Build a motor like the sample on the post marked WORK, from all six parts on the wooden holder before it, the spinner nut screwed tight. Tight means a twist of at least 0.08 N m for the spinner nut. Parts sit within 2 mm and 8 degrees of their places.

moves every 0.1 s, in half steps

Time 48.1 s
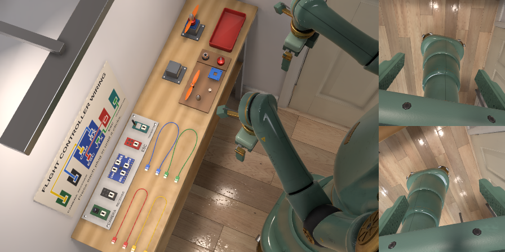C569 R558783413499600501556500583110e618739372 L523777344500600501555499583110e558739282

hold
Le491500494
Le474500485
Le467498483
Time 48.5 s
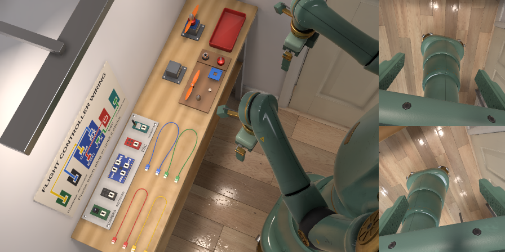C569 R558783413499600501556500583110e617740372 L523777344500600501555500583110e555739280

hold
hold
hold
hold
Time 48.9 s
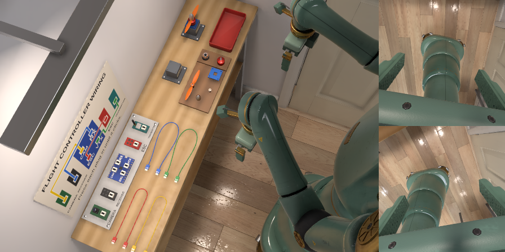C569 R558783413499600501556500583110e618739372 L523777344500600501555499583110e553739279

B501500500
B505501499
B509503498
B512504498
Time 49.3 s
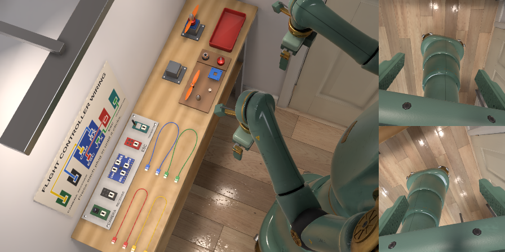C569 R557782414499600501556500583110e616739373 L521777345500600501556500583110e550739280

L497500500 B515504498
B519505497
B522506496
B524507496
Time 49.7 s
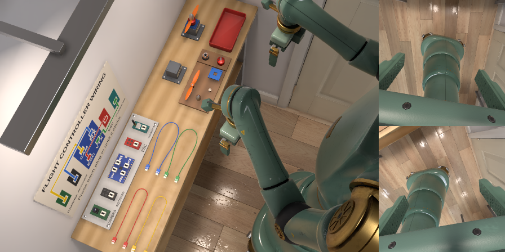C569 R548783418499600501557500582110e608739376 L512777349500600501557499583110e542739283

B527508496
B529508496
B530508495
B530509495
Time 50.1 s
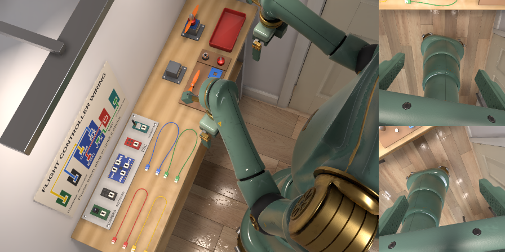C569 R537783423499600501558500581110e597739380 L500777355500600501558499582110e529739288

B531509495
B531509495
B530509495
B529508495
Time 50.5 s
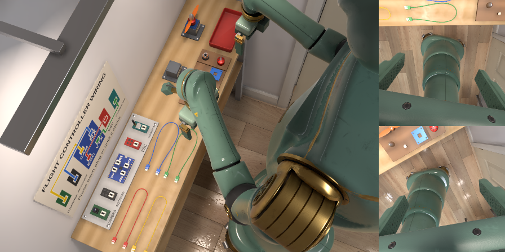C569 R526783427499600501559500580110e584739384 L489777360500600501559499581110e516739294

B527507496
B525507496
B523507496
B520506497
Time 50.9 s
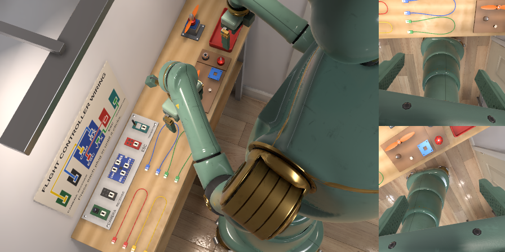C569 R516783433499600501561500580110e574739388 L477777366500600501560499580110e504739299

B517504497
B513503498
B509503499
B506502499
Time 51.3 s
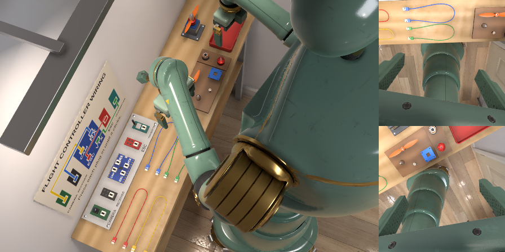C569 R512783435500600500561500579110e569739390 L472777368500600500560499580110e498739301

hold
hold
hold
hold
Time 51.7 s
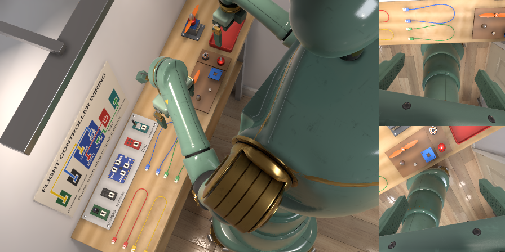C569 R511783435499600501561500579110e568739390 L472777368500600501560499580110e498739302

hold
hold
R499504498500492500460 L497502503503506500460
R497510497500482500460 L494504508507512502460
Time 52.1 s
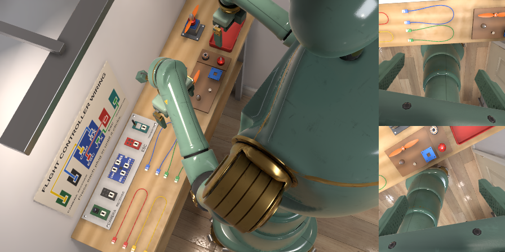C569 R511783435500600501557500582093e568739391 L471778369500600502563498578096e497739301

R495514497500474500460 L489504515511516504460
R493518495500468500476 L486506517514520504469
R490520495500464500500 L486508517517524504500
R492520497500464500500 L484508519518526503500
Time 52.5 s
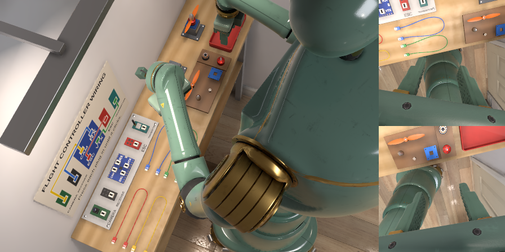C569 R509787434500600501538499592053e571739395 L469779372498599511573494568050e490738297

R493520495498464501500 L486508520518526503500
R493520495498464501500 L486508520517526504500
R493520495500464500500 L484506519517524504500
R493520495500464500500 L487506519517524504500
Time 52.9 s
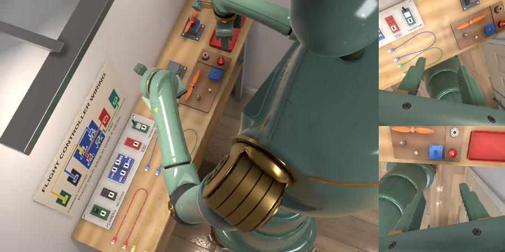C569 R507792433500600500507500600053e572738400 L465781377498597526586488549050e484737293

R492520497500464500500 L486508517517524504500
R492520497498464501500 L486506517517524504500
R493520495498464501500 L487506519518526506500
R493518495500464500500 L487506519518526506500
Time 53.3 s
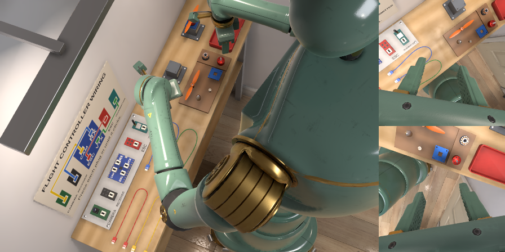C569 R505797432500600500479500598053e573737405 L462783382501592538595487529050e480735290

R493518495500466500500 L486506517517524504500
R492520494498466501500 L487506519518524503500
R490520495498464501500 L487508519517524504500
R492520497501464502500 L487506519517524504500
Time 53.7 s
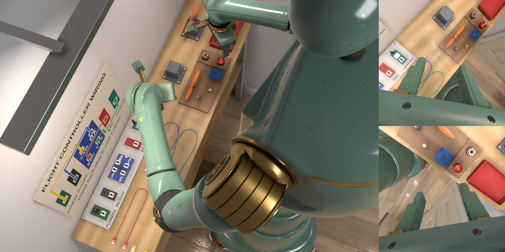C569 R503801431500600500456500590053e571736408 L459784386506588548598487512050e477734289

R495520497501464502500 L486506517517526504500
R493520495500464500500 L487506516517526504500
R490518495500464500500 L487504516517524504500
R490518495498464501500 L489506518517524504500
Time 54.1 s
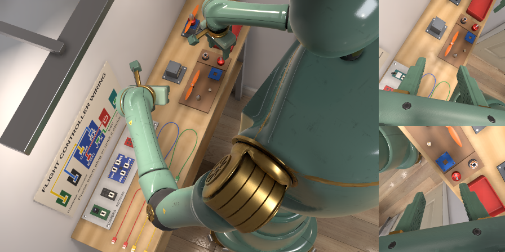C569 R502806430500600500433500574053e570735410 L456785390513582556599490491050e473732290

R492520497498466501500 L489506518517524504500
R495520497500466500500 L489506518517526504500
R493518495500464500500 L487504516517524504500
R492518497500466500500 L489504515515522505500
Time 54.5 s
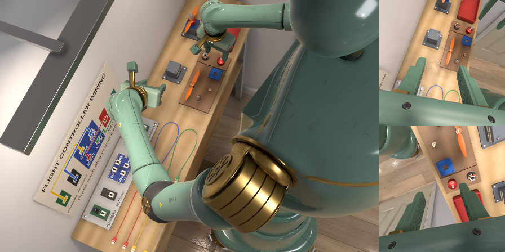C569 R499811429500600500413500550053e567733412 L453787394523574564595497469050e471730294

R495516497500472500500 L494504511511518504500
R496510498500480500500 L495502507508512503500
L498500504504506502500
hold
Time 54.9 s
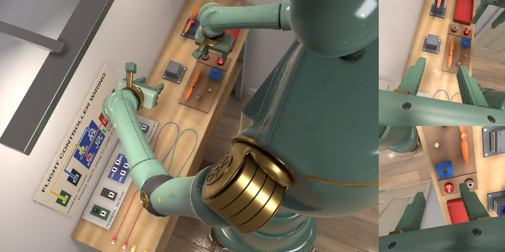C569 R499813429501600500408500539053e564733413 L452788396527571565592500462050e470729297

hold
hold
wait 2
R499498498e505510503 Le497508497
Re508516503 Le498514494
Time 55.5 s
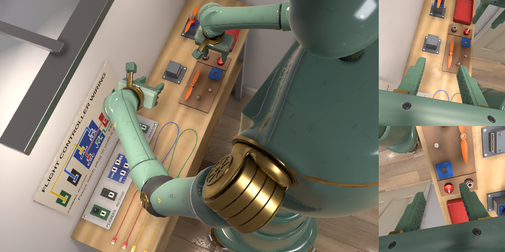C569 R498813429500600500408500539053e565733413 L452788396527571565592500462050e470730297

Re510520502 Le496518493
Re510522502 Le493518492
Re511526504 Le492522491
Re510528505 Le492524491
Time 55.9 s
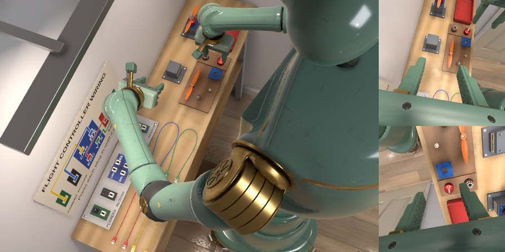C569 R499813429500600500408500539053e567738414 L452788396527571565592500462050e469734295

Re510532505 L500498500e489526491
Re510534505 Le489528491
Re508538503 L500498500e488530492
R500498500500498500500e508540503 Le488532492
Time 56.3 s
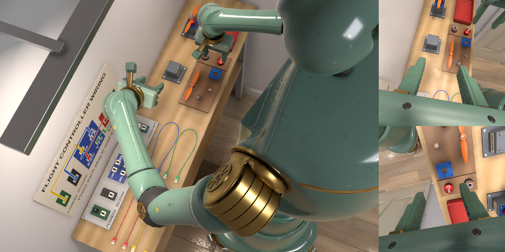C569 R499813429500600500408500539053e569746414 L452787396527571565592500462050e466741293

Re507540505 Le488532492
Re504540505 Le486532493
R499500498e501540504 Le485532495
Re501540504 Le486532496
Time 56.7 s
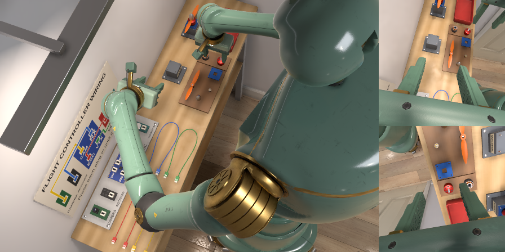C569 R499813429500600500408500538053e570755415 L452787396527571565592500462050e463748291

Re500540503 Le486532496
Re498540504 Le485530497
Re497540505 Le485530497
Re497540505 Le483530499
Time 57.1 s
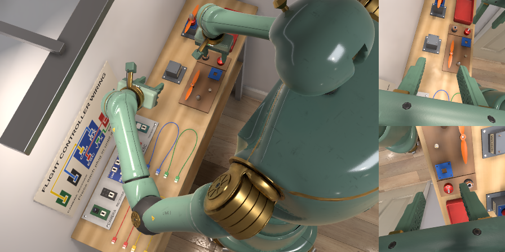C569 R499813429500600500408500538053e570764416 L452787396527571565592500462050e460755291

Re494540505 Le484530500
Re494538505 L500500500e484530500
R500500500e492538507 Le483528502
Re491534508 Le483526502
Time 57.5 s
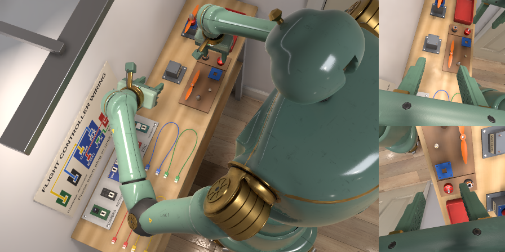C569 R499813429500600500408500539053e569773418 L452787395527571565592500462050e457762290

R500502500e492528509 Le486522502
Re494522508 L500500500e489518502
Re495516507 Le491514502
R500500500e497512508 L500502500e494512502
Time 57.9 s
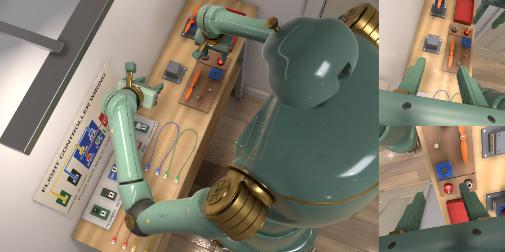C569 R499813429500600500408500539053e568778419 L452787396527571565592500462050e454766291

Re497510508 Le496510501
hold
hold
hold
hold
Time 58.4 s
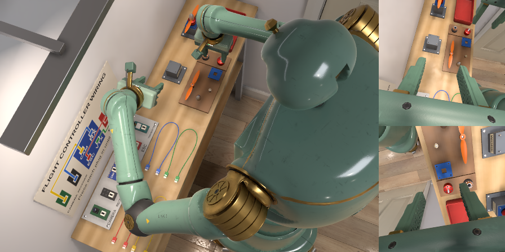C569 R499813429500600500408500538053e567779421 L452787396527571565592500462050e453767291

R502504499e503500516 L502504499e493502498
R500516500e509494545 L500514500e483504493
R501530502e511492565 L500528500e478510493
R501542502e509498563 L500542500e479518491
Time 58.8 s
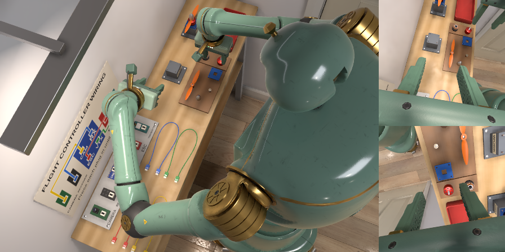C569 R499817429500600501408500538053e569778429 L452791396527571565592500462050e450768290

R501550502e507504554 L500552500e482526492
R501548502e504510544 L499550498e485530495
R500542500497502500500e500514534 L500544500e486532496
R500538500e499516530 L502538499e486530496
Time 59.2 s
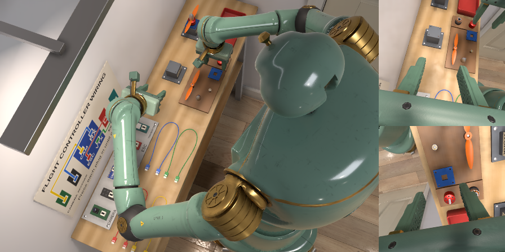C569 R498827429500600500408500539053e570781438 L452802396527571565592500462050e447775288

R501538502e498516528 L502536499e486530496
R502536499e498516528 L502536499e486530499
R502536499e496514530 L500538500e485528497
R500530500e495510531 L500530500e482526497
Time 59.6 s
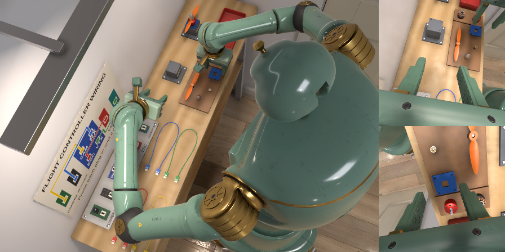C569 R499836429501600500408501539053e569784445 L452811396527571565592500462050e443781288

R500516500501500502500e494498529 L502516499e483514499
Re497490518 Le490500498
L502498499
hold
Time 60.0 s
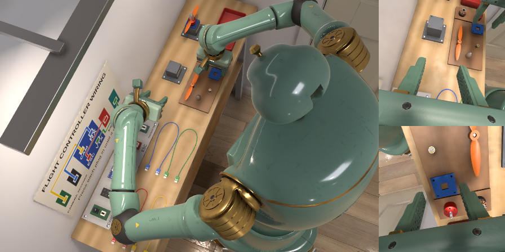C569 R498838429500600500408500539053e568783449 L452813396527571565592500462050e441783287

hold
hold
R500516506499498498500
R499530508
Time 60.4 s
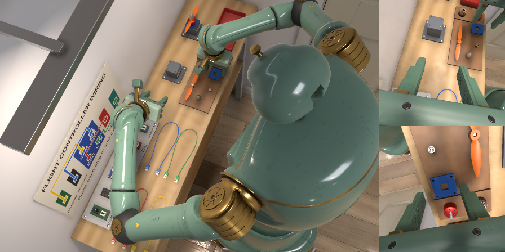C569 R498839429500600500408500538053e568784448 L452813396527571565592500462050e441783287

R498534507500498500500
R498532504
R500522500
R500510500
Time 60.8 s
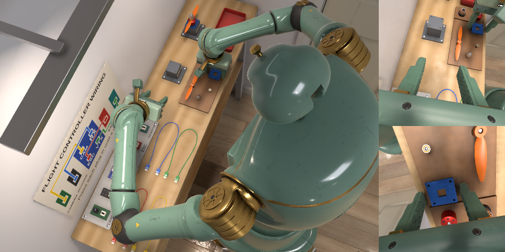C569 R498846430501600500407501537053e568787446 L452813396527571565592500462050e441783287

hold
hold
R502498499500500500483
hold
R500500500
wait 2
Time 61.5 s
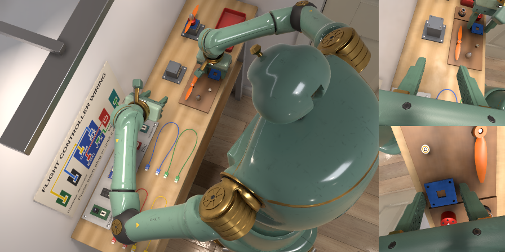C569 R498847430501600500407501537053e568787446 L452813396527571565592500462050e441783287

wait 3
R502500499500500500494
hold
hold
R501490502
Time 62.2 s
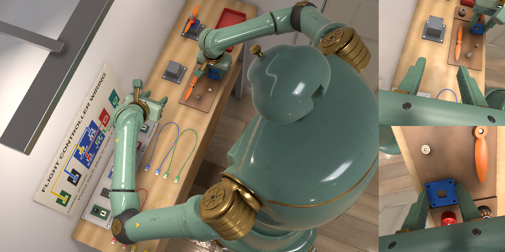C569 R498847430500600500407501537041e568787446 L452813396527571565592500462050e441783287

R498480501
R487468500
R472458498
R444460496
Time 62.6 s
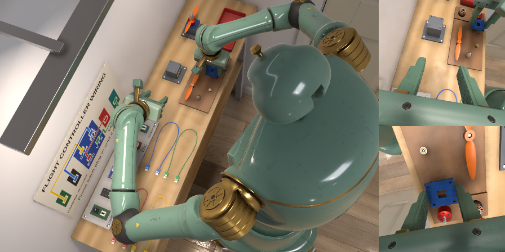C569 R495840430500600500407500537041e565784448 L452813396527571565592500462050e441783287

R420466495
R408470495
R408474495
R410482493
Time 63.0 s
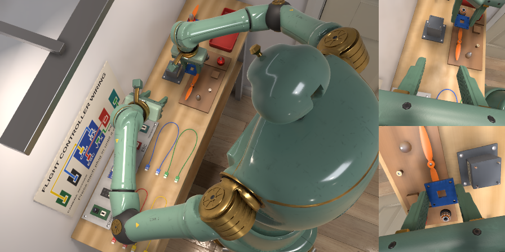C569 R476833429501600499407502537041e546780443 L452813396527571565592500462050e441783288

R411488495
R428494496
R451498498
R475498498
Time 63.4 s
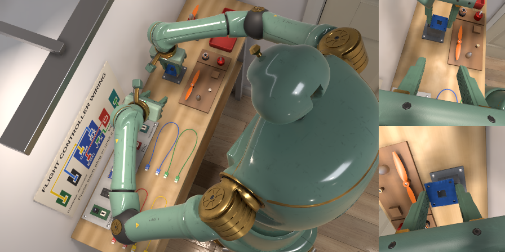C569 R460832428502600499407502537041e532777435 L452813396527571565592500462050e441783288

hold
hold
hold
hold
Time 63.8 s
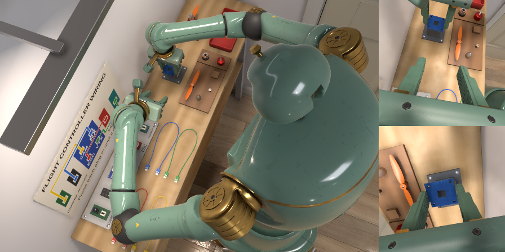C569 R459832428501600500407501537041e531777434 L452813396527571565592500462050e441783288

R505508515500502500500
R509516529
R509518529
R507516523501500502500
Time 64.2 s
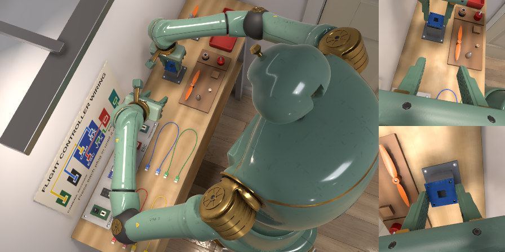C569 R460835434501600499408501538041e532777435 L452813396527571565592500462050e441783287

R505512512
R504508505
R501508502
R500508500
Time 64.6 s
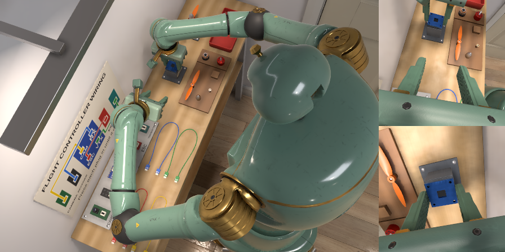C569 R461838435500600500408500538041e533778435 L452813396527571565592500462050e441783287

R500508500
R500508500
hold
hold
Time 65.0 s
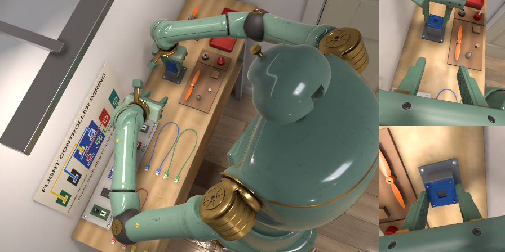C569 R461839435500600500408500538041e533779435 L452813396527571565592500462050e441783287

R500502500500502500515
R502502499500502500509
hold
hold
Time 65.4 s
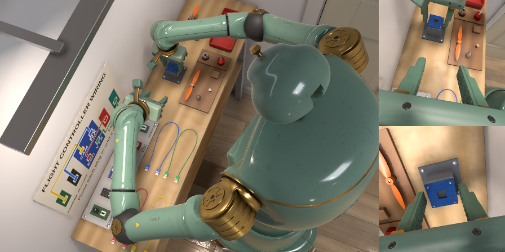C569 R461839435501600500408501539050e533779435 L452813396527571565592500462050e441783287

R503496500
R510482505
R525470513
R555480527500498500500
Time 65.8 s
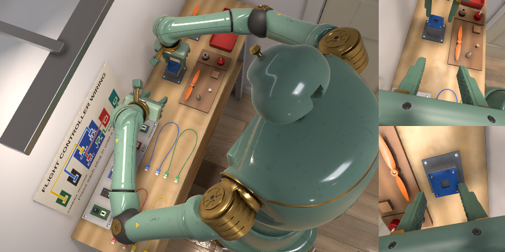C569 R463835436500600500408500539050e536778438 L452813396527571565592500462050e441783287

R584498539500498500483
R594514545
R592522542
R574524534
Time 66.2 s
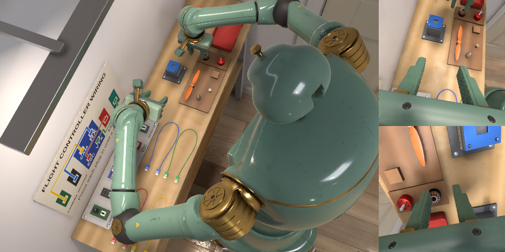C569 R484838446500600501408499538033e555781447 L452813396527571565592500462050e441783287

R551520522
R526512512
hold
hold
hold
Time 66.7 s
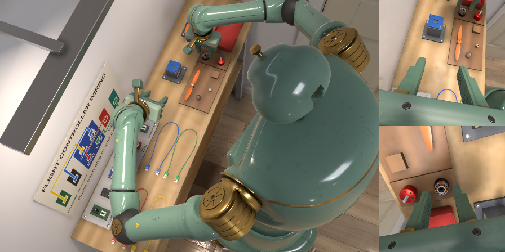C569 R489841449500600500408500538033e562781449 L452813396527571565592500462050e441783287

R502508499500498500500
R502520499
R501524502
R502524499
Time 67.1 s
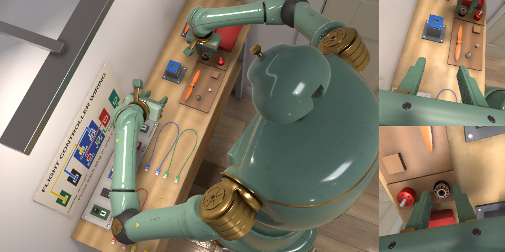C569 R489844449500600500407500537033e562783448 L452813396527571565592500462050e441783288

R502516499
R500506500
R500502500
hold
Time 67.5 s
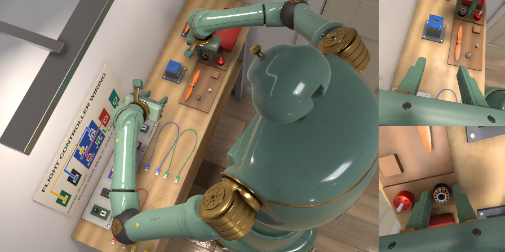C569 R489847449500600500407500537033e561784447 L452813396527571565592500462050e441783288

hold
R500498500500500500482
hold
hold
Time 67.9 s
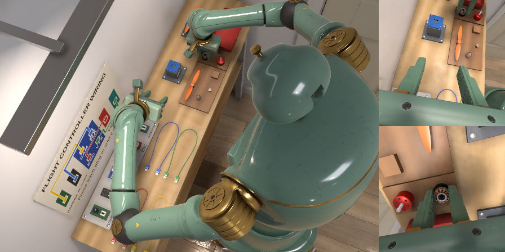C569 R489847449500600500407500537022e561784447 L452813396527571565592500462050e441783287

hold
hold
R502498499500500500492
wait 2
R500492500
R499482498
R493466495
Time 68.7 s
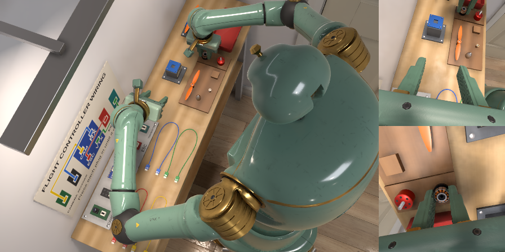C569 R489845448500600500407500537022e561783448 L452813396527571565592500462050e441783287

R484450490
R462444480
R443444470
R435448464
